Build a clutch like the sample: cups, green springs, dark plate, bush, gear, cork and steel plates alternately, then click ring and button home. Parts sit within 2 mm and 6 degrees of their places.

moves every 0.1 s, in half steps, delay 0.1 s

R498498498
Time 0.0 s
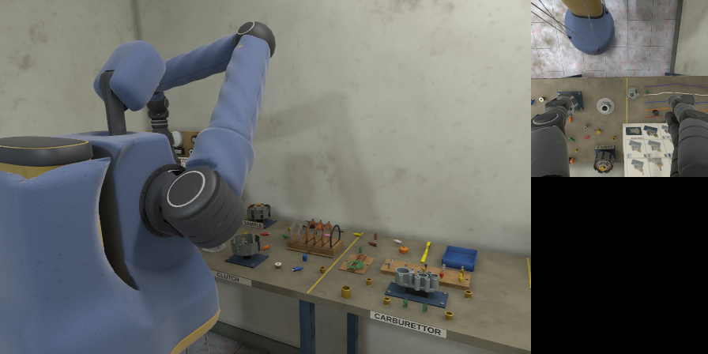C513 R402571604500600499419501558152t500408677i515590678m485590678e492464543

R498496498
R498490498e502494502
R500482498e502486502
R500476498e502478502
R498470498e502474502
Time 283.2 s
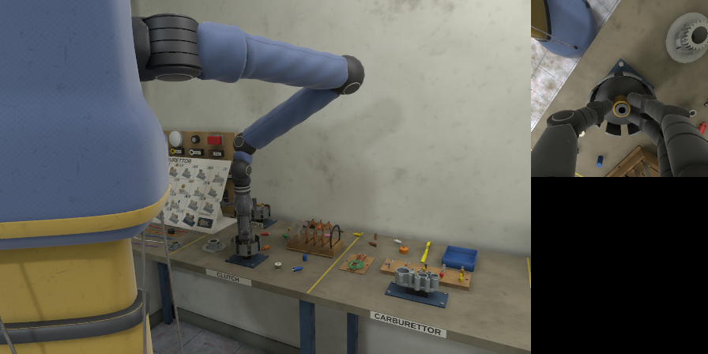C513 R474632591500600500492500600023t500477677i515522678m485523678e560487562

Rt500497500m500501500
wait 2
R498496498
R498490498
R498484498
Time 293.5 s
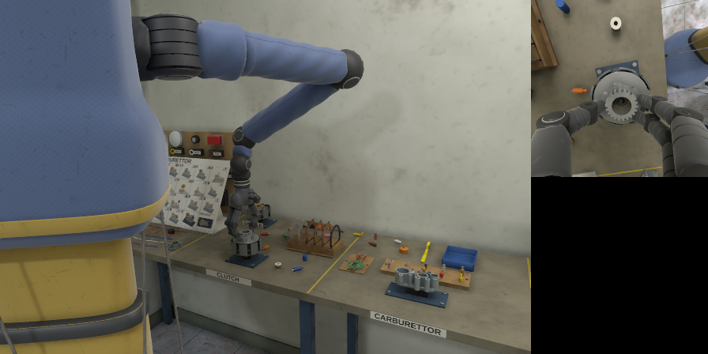C513 R474627594500600500428500430045t500467676i515538678m485531677e559483563

R500514498
R498512500
R498508498
R498506498
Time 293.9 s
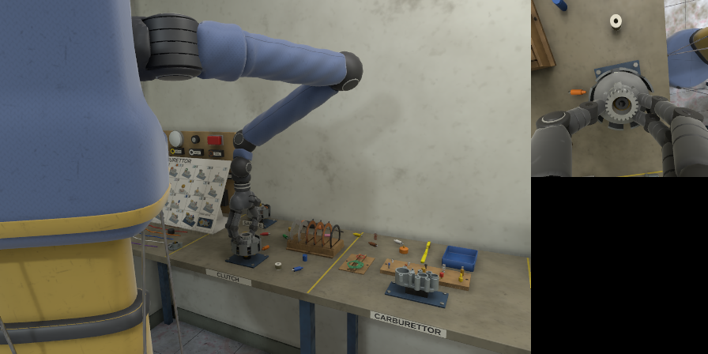C513 R474630594500600500428500430045t500467676i515538678m485531678e559484564

hold
R498496498
hold
hold
R498500498
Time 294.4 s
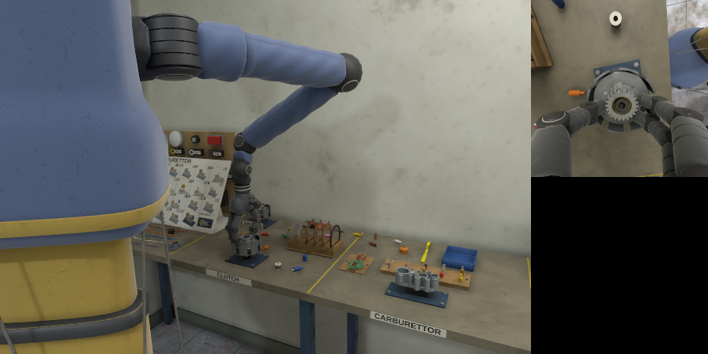C513 R474632594500600500428500430045t500467676i515538678m485531678e559485564

R496502498
R496502498
R496500500
hold
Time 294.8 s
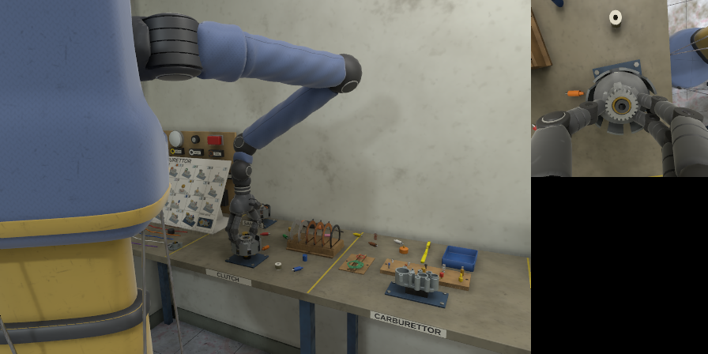C513 R474633594500600500428500430045t500467676i515537678m485531678e558486564

R496498498
hold
hold
hold
hold
Ri500480495
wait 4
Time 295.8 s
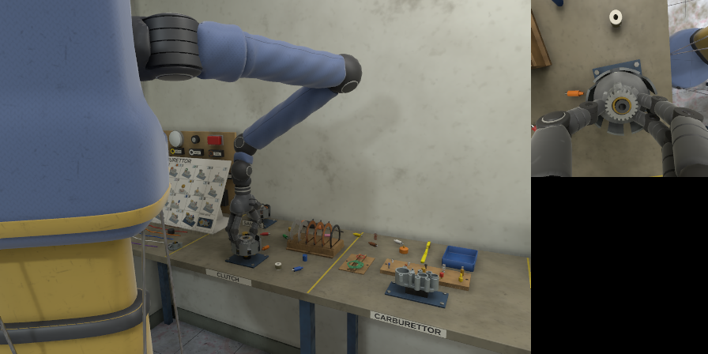C513 R474633594499600500428499430045t500467676i515537678m485531678e558486564

hold
R498494498500500500500
hold
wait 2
R498498498t500512497i500487497m500494499
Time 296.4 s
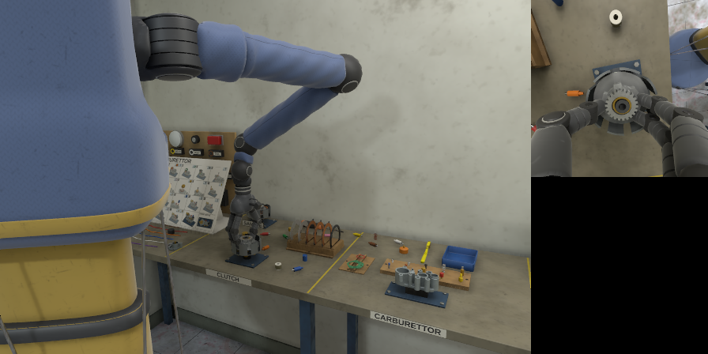C513 R474633594499600499429499430045t500467676i515537678m485531678e558486564

R496500498t500503500i500497500m500499500
R496500496502502498500t500499500i500501500m500501500
Rt500498500i500503500m500503500
hold
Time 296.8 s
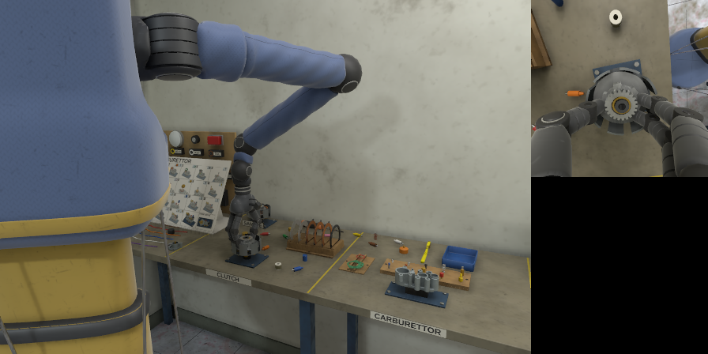C513 R474633594500600500428500430047t500465677i515537678m485531678e558486564

hold
Rt500499500i500504500m500503500
Rm500503500
Ri500505500m500504500
Rt500498500
R496498498i500506501m500504501
R496492496m500504501
R496484496i500507501m500504501
R498478496t500498500i500506500m500503501
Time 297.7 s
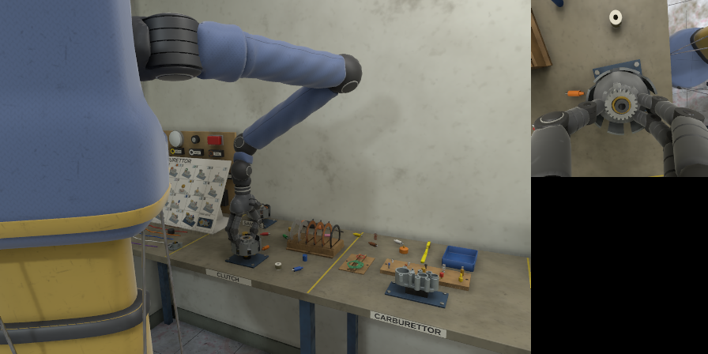C513 R474633594500600500428500430050t500464676i515539678m485534678e558486564

R498472498t500500499m500499500
R498464498t500499500i500498500m500501500
R498464498i500493500
R500478498m500501500
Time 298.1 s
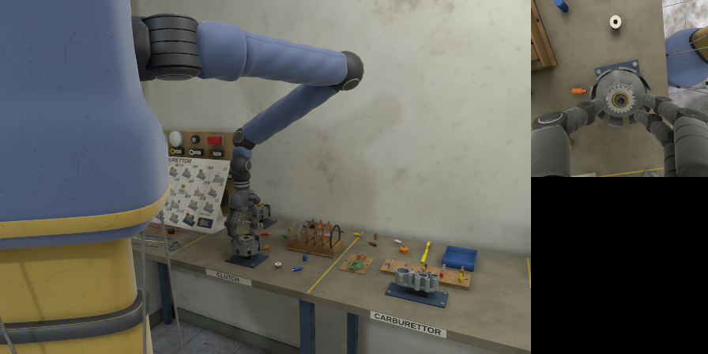C513 R474627594500600500428500431055t500463676i515544678m485536678e560484563

R498492498
hold
hold
R498508498t500498501i500501500m500502500
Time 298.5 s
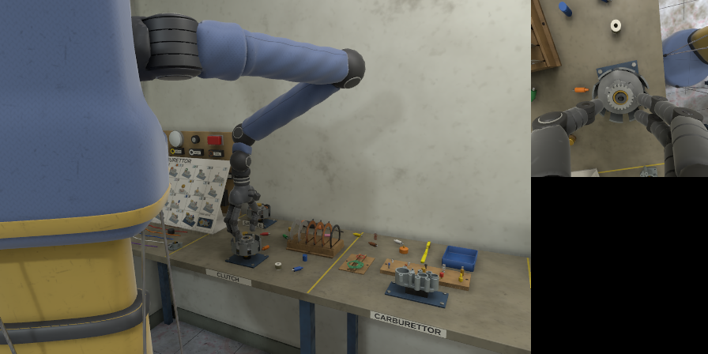C513 R474625594500600500428500431053t500462676i515538679m485537678e560482562

R500520498
R500526498
R500524498e496508504
R500524496
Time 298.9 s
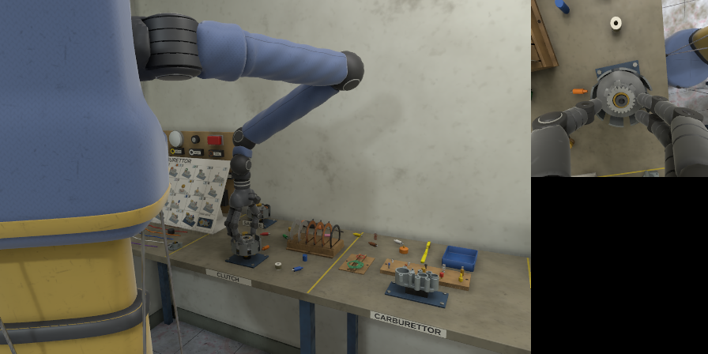C513 R474629594500600500428500431056t500460677i515538679m485538678e559485563

R498520498
R500512498t500498500
hold
R500504498t500496500m500504501
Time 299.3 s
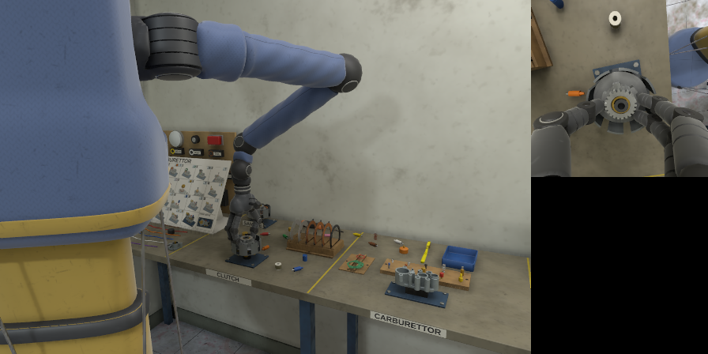C513 R474633594500600500428500431052t500463677i515539678m485535677e559486564

Rt500495500m500505501
Rt500502501i500495500m500498501
Rt500504501i500494500m500497501
Ri500499500m500496501
Rt500499500m500495500
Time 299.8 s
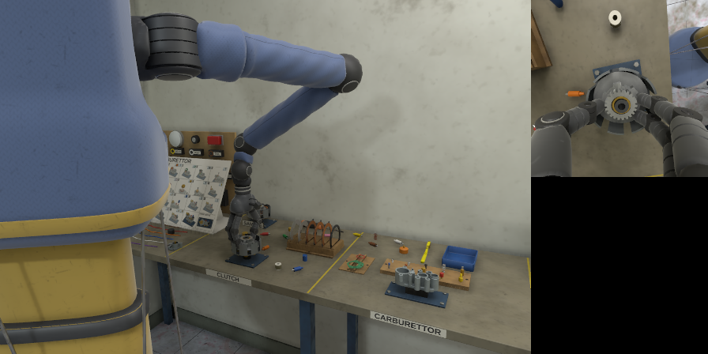C513 R474633594499600500428500431048t500465677i515538679m485533678e559486564

Rm500494499
Rm500494499
Rt500504499i500498499m500498499
Rt500508499i500495499m500496499
Rt500511497i500492498m500493498
Rt500511497m500492498
Ri500491498
Rt500510498
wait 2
R498498498
R496496498
hold
R496496498
hold
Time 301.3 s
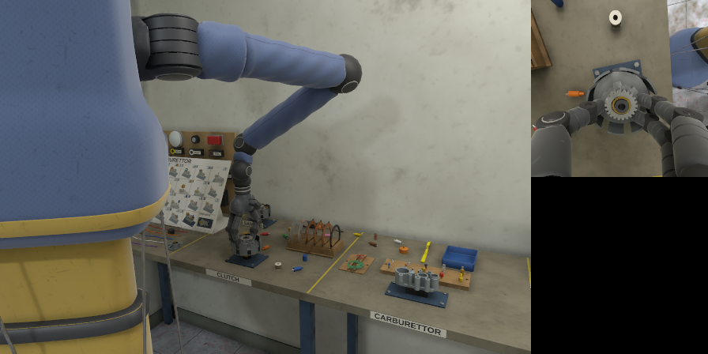C513 R474633594500600500428500431046t500466676i515537678m485530678e558486564

hold
R494496498
hold
hold
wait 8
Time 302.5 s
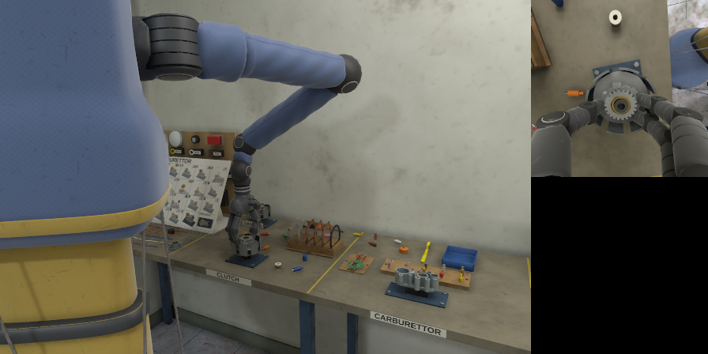C513 R474633594500600500428500430045t500465677i515537678m485530678e558486564

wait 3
R494496500
R492496500
hold
R494496498
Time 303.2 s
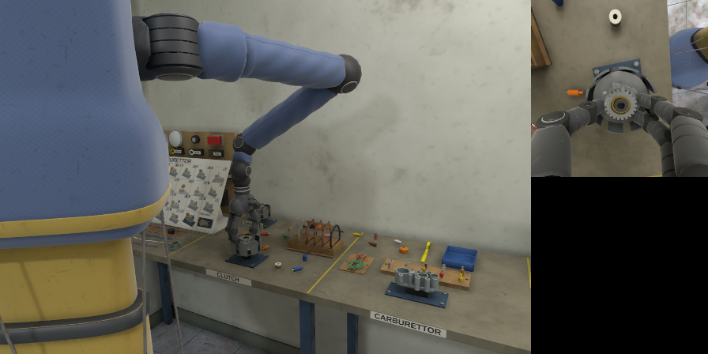C513 R473633594500600500428500430045t500465677i515536678m485530678e558486565

hold
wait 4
R498496498500500500500
hold
hold
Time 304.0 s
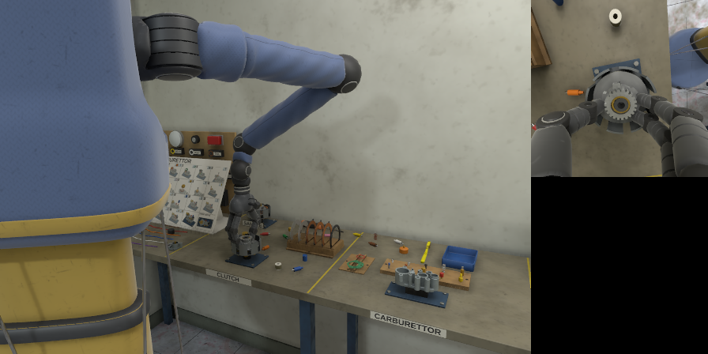C513 R473633595500600500429500430045t500465677i515537678m485530678e558486565

hold
R498496498
hold
hold
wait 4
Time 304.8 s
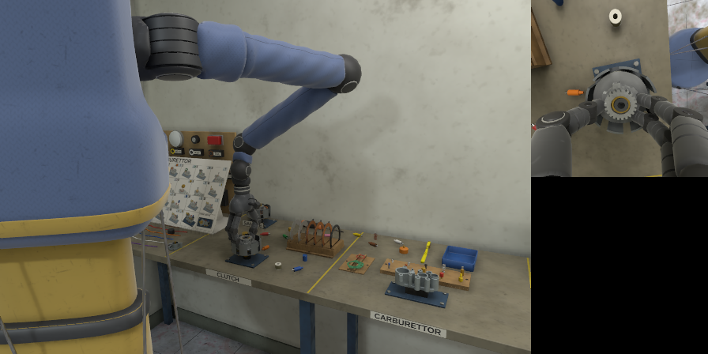C513 R473633595500600500428500430045t500465677i515537678m485530678e558486565

hold
Rt500509498i500494499m500495499
Rt500504499i500498500m500498500
Rt500499500i500501500m500501500
Rt500498500i500502500m500502500
Rt500497500i500503500m500503500
hold
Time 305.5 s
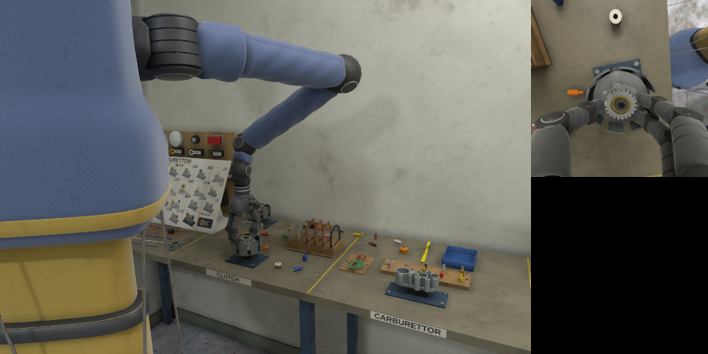C513 R473633595500600500428500430048t500463677i515537678m485531678e558486564

R498498498
Rt500498500i500504500
hold
Ri500505499m500501499
Rt500497500
R496492498i500506500
R496484496m500501500
R496478496t500497500i500505501
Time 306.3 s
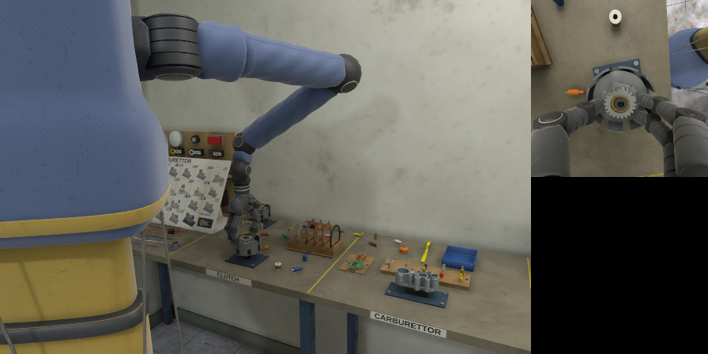C513 R473632595500600500429500430053t500461676i515540677m485534677e558486565

R496474498t500500501i500502501m500500501
R498466498t500501500i500496500m500503500
R498462498i500493500m500503500
R498472498i500494500
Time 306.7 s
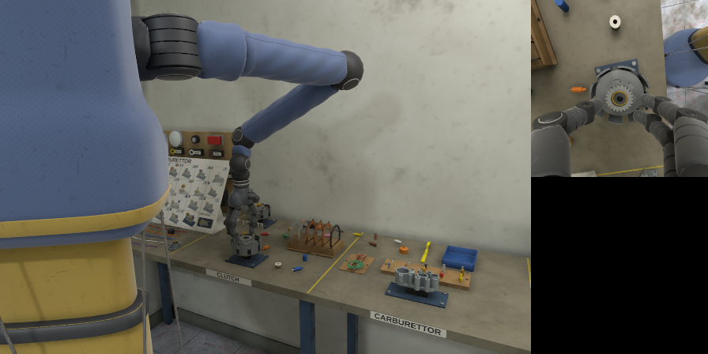C513 R473626594500600500428500430055t500461677i515542678m485535678e559484563

hold
hold
hold
R502508496t500499500i500501500m500502500
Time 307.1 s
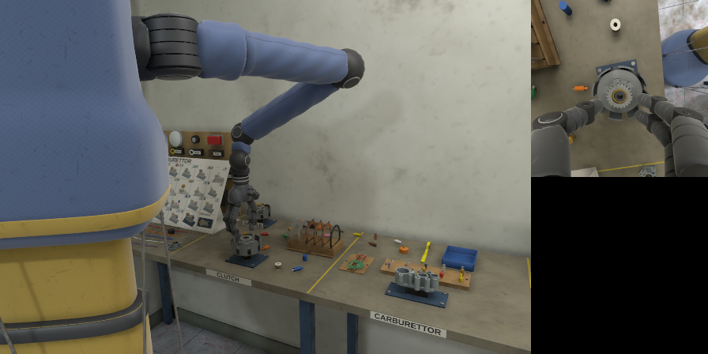C513 R473624595500600500428500430053t500461677i515537678m485537678e560482562

R504518494
R504522494
R504522496i500501500
R504522494e502504498
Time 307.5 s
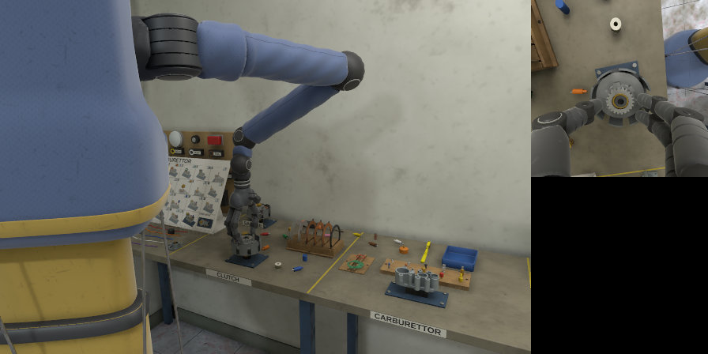C513 R474628594500600500428500430055t500461677i515538678m485538678e560484562

R504520492e502502498
Re502508494
R500502498
Rt500498500
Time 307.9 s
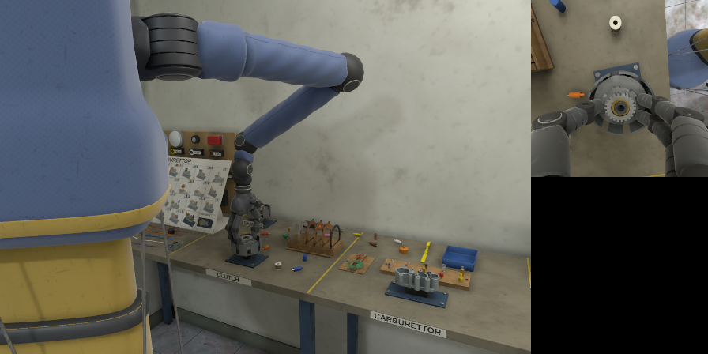C513 R475632593500600500428500430055t500461676i515538678m485539678e560485563

hold
Rt500499500i500496500
Ri500495500
hold
R500498498i500501500
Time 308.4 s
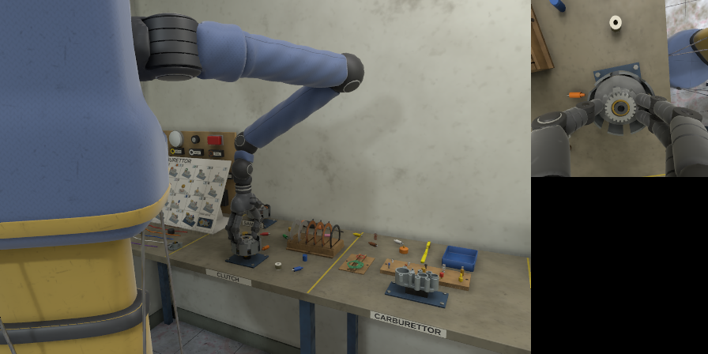C513 R475632593500600500428500430053t500462676i515536678m485539678e560486562

Rt500503500i500498500m500497500
Rt500504500i500497500m500496500
Ri500496499
Rt500504500i500496499
hold
Rm500496499
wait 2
R498498496
hold
R498496496
hold
Rt500505499i500497500m500496500
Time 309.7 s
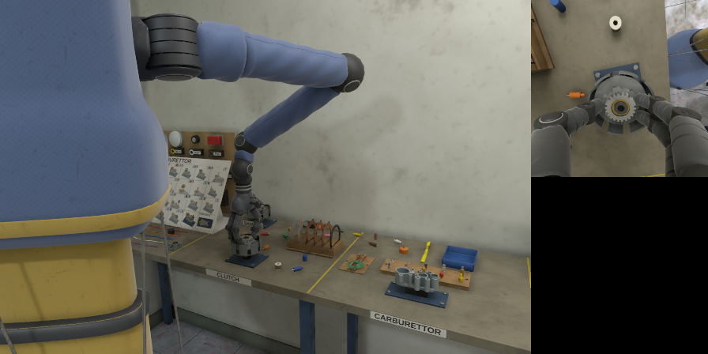C513 R475631593500600500428500430051t500463677i515534678m485538677e560486562

Rt500505499
hold
R496498498i500496500m500496500
R496498496
Rt500504500m500496500
Rt500505499
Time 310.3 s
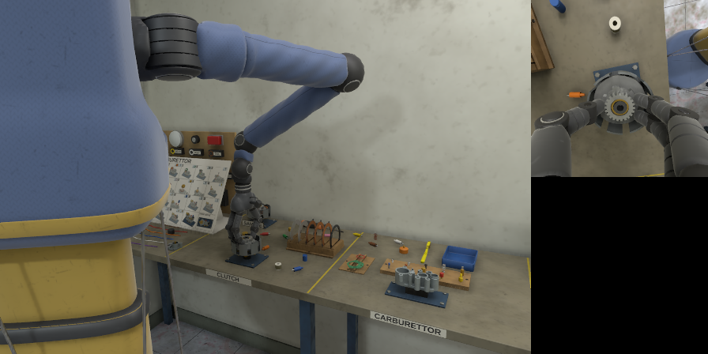C513 R475631593500600500428500430046t500465676i515531678m485535678e560485562

Ri500497499
Rm500496499
Rt500506499i500496499
R496498496
R496496496t500507498i500495499m500495499
Rt500508499
Rt500509498i500494499m500495500
Rt500510498i500493499
Rm500494499
Rt500508498i500495499m500496499
Rt500502500i500498500m500499500
Rt500499500i500501500m500501500
Rt500498500i500502500m500502500
Rt500497500i500504500m500504500
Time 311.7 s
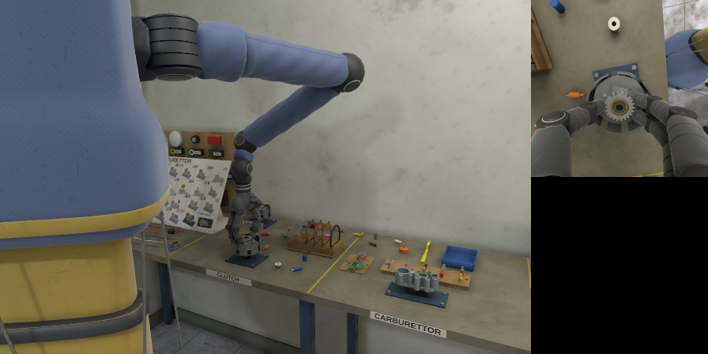C513 R474631593500600500428500430044t500465677i515530678m485533678e560485562

Rt500496500i500504500m500505500
Rt500496500m500504500
Rm500501500
hold
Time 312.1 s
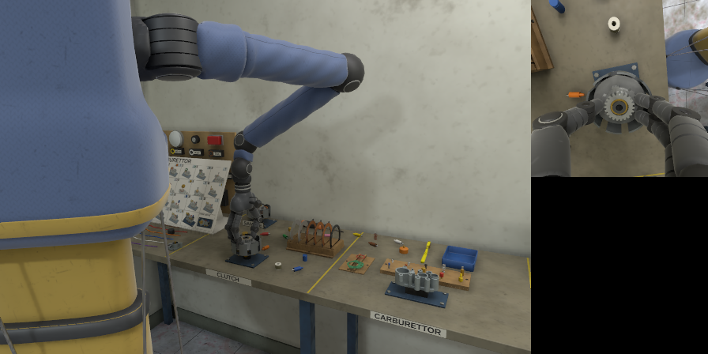C513 R474631593500600500428500430053t500461676i515534678m485538678e560485562

Ri500503500
hold
R498492498i500503500m500501500
R498486498
R498480498
R498478498
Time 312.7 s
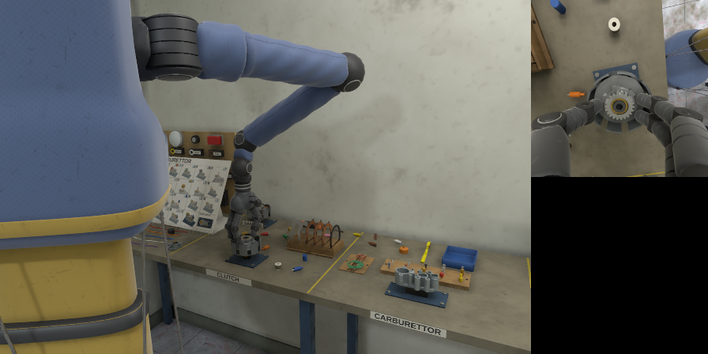C513 R474630593500600500428500430055t500460676i515537678m485538678e560485562

R498472498
R498468498
R498476498
hold
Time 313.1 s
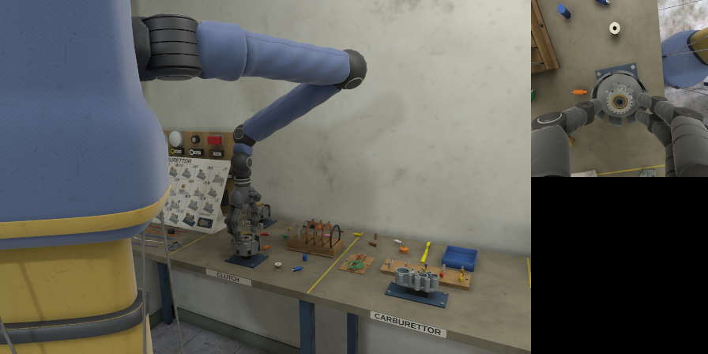C513 R474624593500600500428500430055t500460676i515538678m485538678e561483560

R498498498
hold
hold
hold
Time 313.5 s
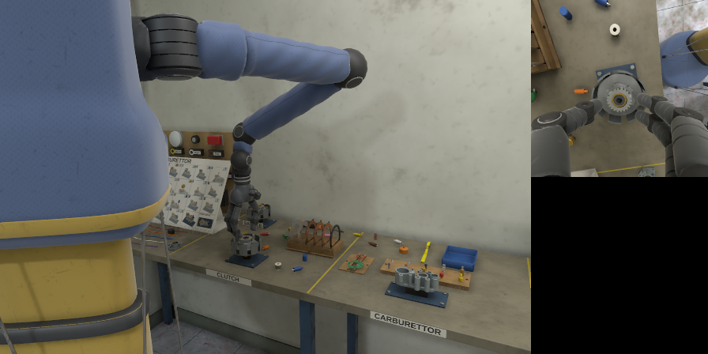C513 R474623593500600500428500430055t500460676i515538678m485538678e561482560

R504468500500502500500t500508500i500491500m500492500e512480486
R514444502500506500500t500512500i500488500m500489500e520470472
R532452509500518500500t500512500i500488500m500489501e525478460
R546474513500530500500t500512500i500488500m500489501e527490454
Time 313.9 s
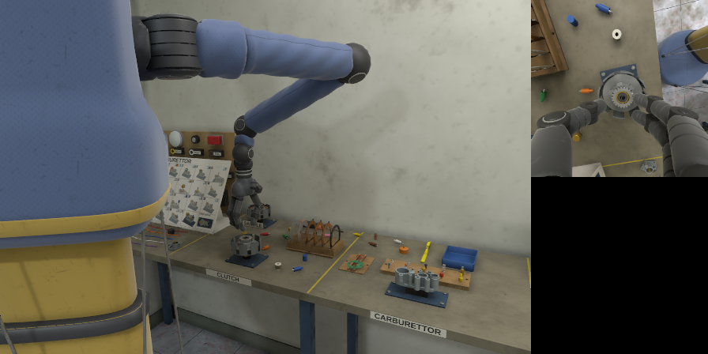C513 R477616593500600500426500433038t500469677i515529678m485530678e563479558

R556486519500536500500t500511500i500489500m500488500e527490454
R562492519500538500500t500504499i500496499m500496499
R562494519500538500500t500515495i500487496m500488496
R562494519500538502500t500503499i500497499m500497499
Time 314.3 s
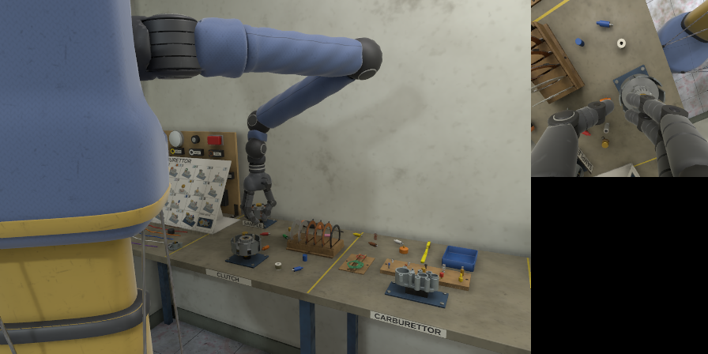C513 R490614598499600500410499456017t500480676i515519678m485520678e569476548

R560494519500536500500t500513496i500490497m500489497
R560492519502536500500t500495503i500503502m500501502
R562492519502538500500t500503500i500497500m500498500
R564494517500538500500t500493503i500505502m500504502
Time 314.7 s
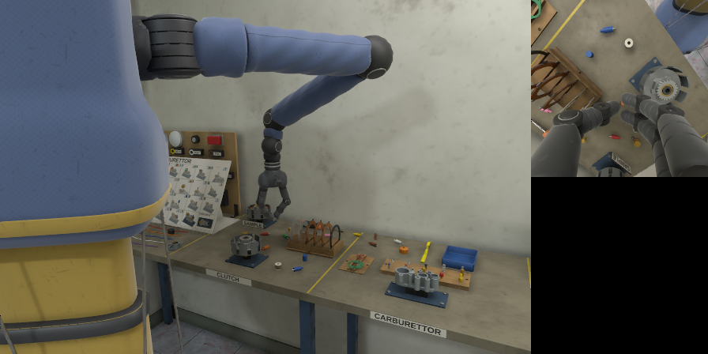C513 R503613603498600500402498482003t500487675i515513677m485513677e574476539

R562494519500536500500e512492472
R562492521500536500500
R560492519500538500500
R562492519500538500500
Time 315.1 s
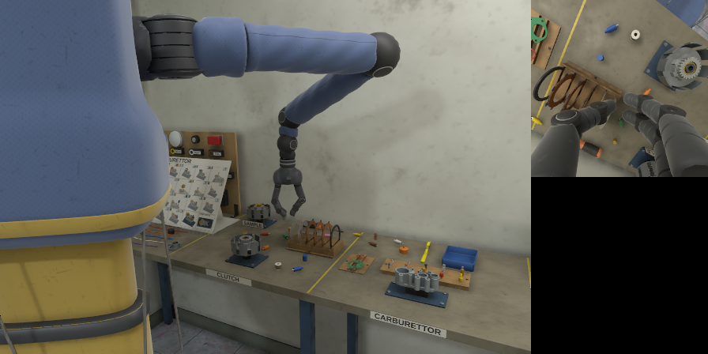C513 R517612608498600500401498511011t500483676i515516678m485516678e576475532

R562492519502536500500
R562494519502536500500
R558496517500536500500
R552502515500534500500
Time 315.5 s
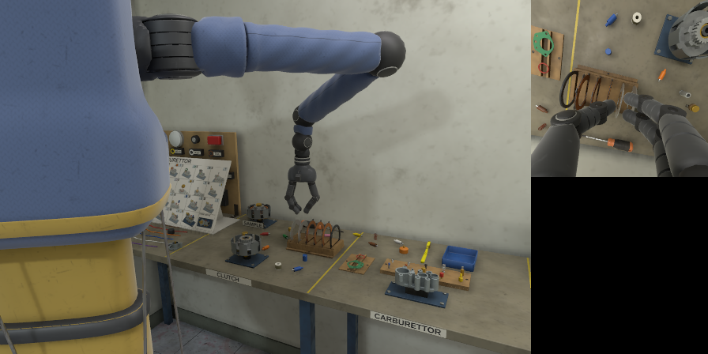C513 R531612613497600501408497538011t500482676i515516678m485516678e578475527

R536520511502524500500
R520534506e496504514
R506524500500502500500
hold
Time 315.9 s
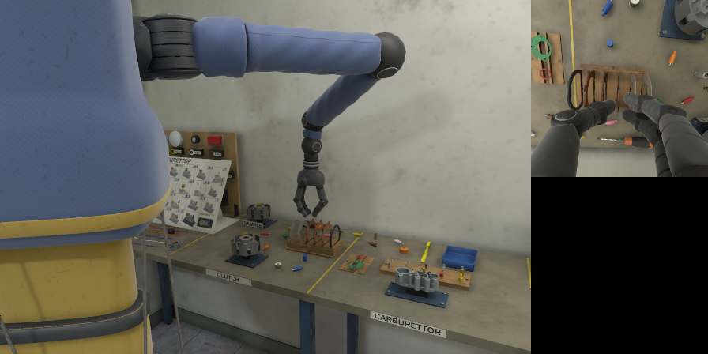C513 R538617615497600502414496551011t500482676i515516678m485516678e578476528

hold
hold
R498496498
hold
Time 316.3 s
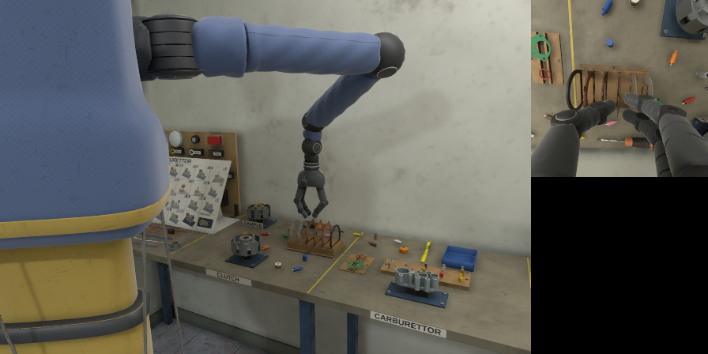C513 R538618615497600502414496551011t500482676i515516678m485516678e578476528

hold
R496496500
hold
hold
hold
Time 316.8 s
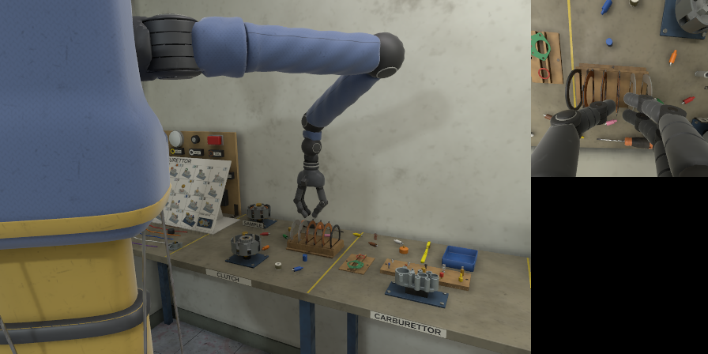C513 R538618616497600501414496551011t500482676i515516678m485516678e578476528

R500514496
R500528494
R500528494
R498520496
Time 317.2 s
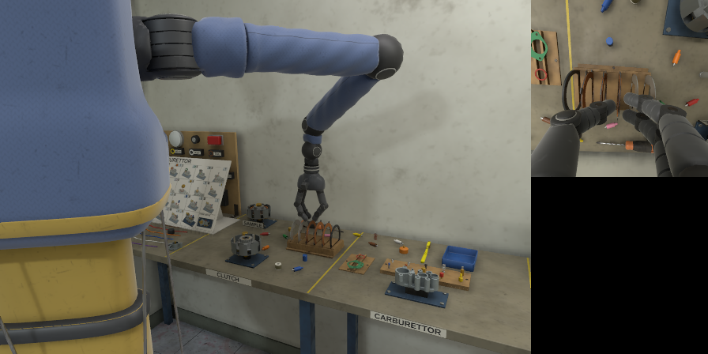C513 R538622615497600501414497551011t500482676i515516678m485516678e577477529

R498516496
R498512498
R498506498
hold
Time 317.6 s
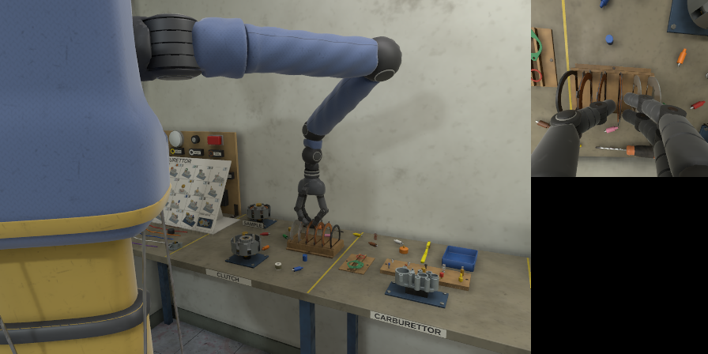C513 R538626615497600501414496551011t500482676i515516678m485516678e577478531

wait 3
Rt500503500i500497500m500497500
Rt500504500i500496500m500496500
Rt500504500i500496500m500496500
Rt500504500i500496500m500496500
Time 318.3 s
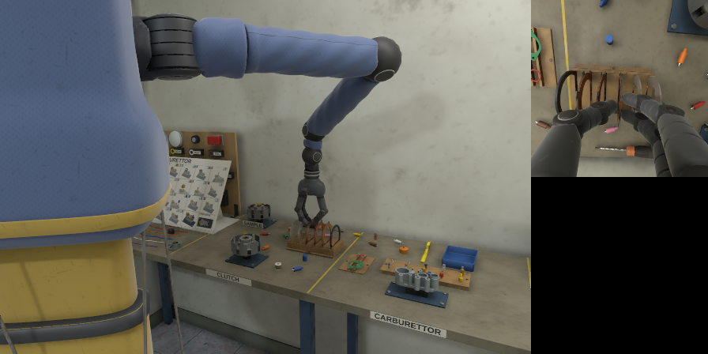C513 R538626615497600501414496551005t500486676i515514678m485513678e577478531

Rt500504500i500496500m500496500
Rt500504500i500496500m500495500
Rt500504498i500497499m500497499
Rt500512494i500491496m500491496
Rt500520489i500485492m500485492
Rt500522488i500483492m500483492
Rt500522488i500483492m500483492
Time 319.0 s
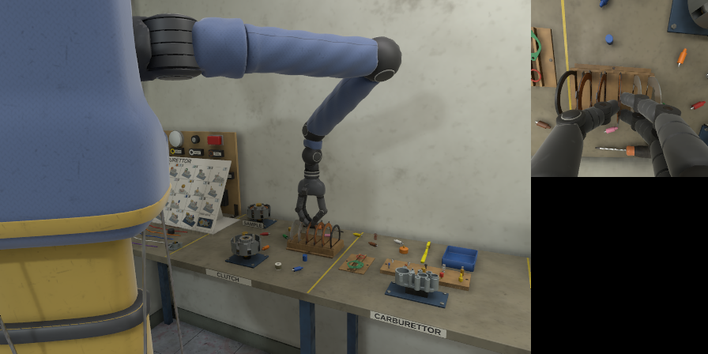C513 R538626615497600501414496551000t500489676i515510677m485510677e577478531

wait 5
R498496496
hold
hold
hold
R498484498
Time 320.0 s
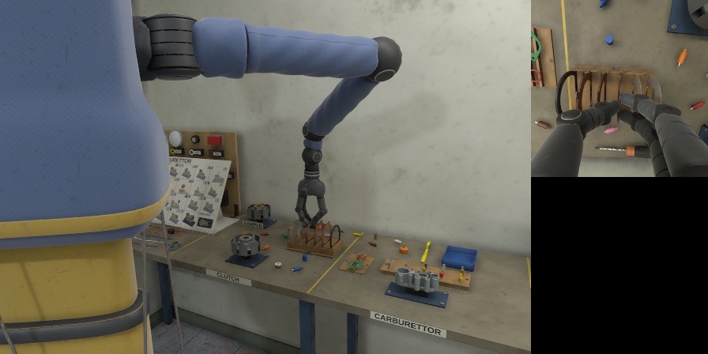C513 R538626615497600502414496551000t500490676i515510677m485509677e577478531

R498470498
R500452498
R500434498
R498414496
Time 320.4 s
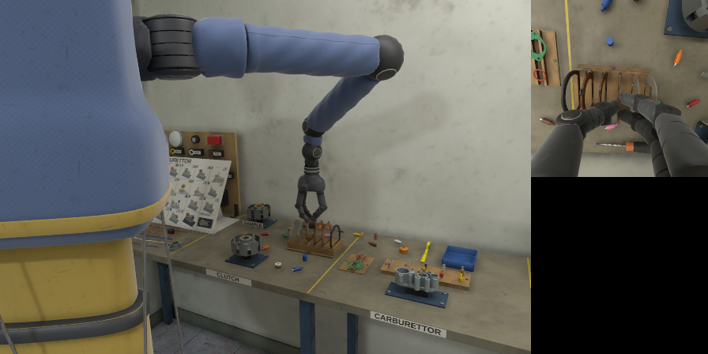C513 R538620615497600502414496551000t500490676i515510677m485509677e578477528

R494398496
R486404492504502504500
R476422486508504508500
R462458473514508516500
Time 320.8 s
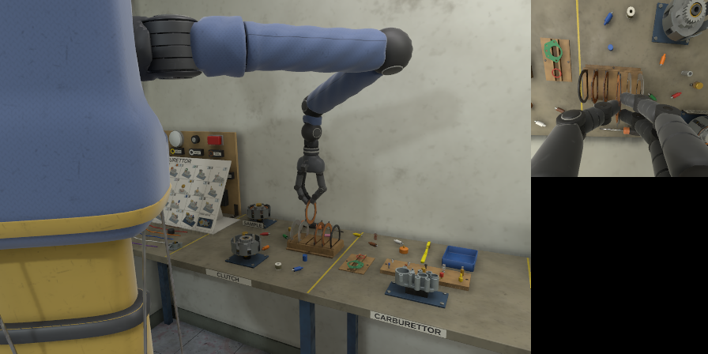C513 R537601614495600504414494551000t500490676i515510677m485510677e581474519

R451490465520510522500
R443508459524512526500
R439512459525512528500
R439516459525510528500e506508398
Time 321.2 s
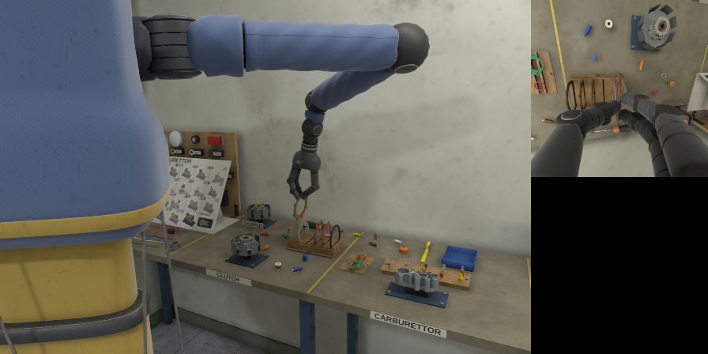C513 R527597608482597517420475555000t500490676i515510677m485510677e584474501

R437516459527510530500e502512402
R437516461527510530500
R437518459527512528500
R437520459525512528500
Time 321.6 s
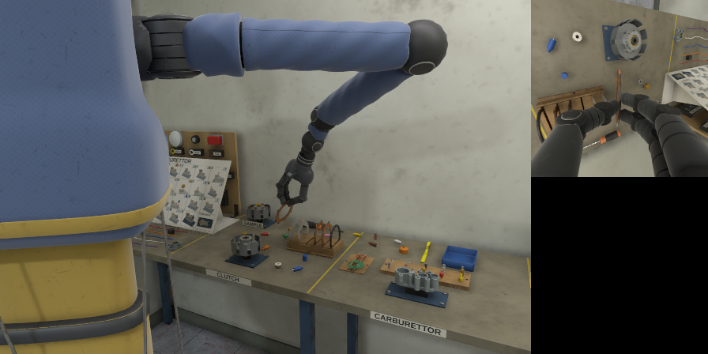C513 R513600600465586536433450554000t500490676i515510677m485510677e585476482

R435522459525510528500
R435522461527510528500e496508478
R437522461527512528500e500508498
R449516467522510522500e500508520
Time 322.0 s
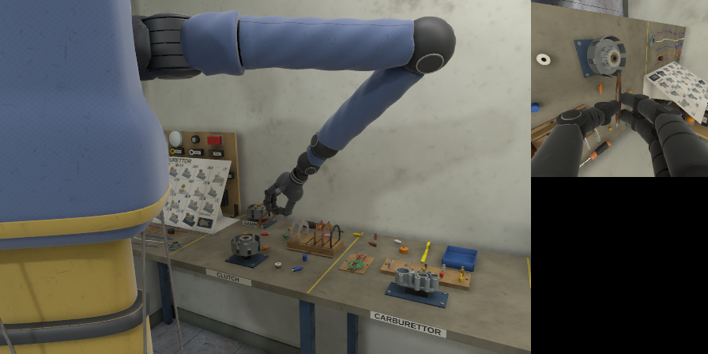C513 R499605593453570554450428548000t500490675i515510677m485510677e585476473

R460514473516506516500e501506530
R468510481514504514500
R468512481512504512500
R468514481512506512500
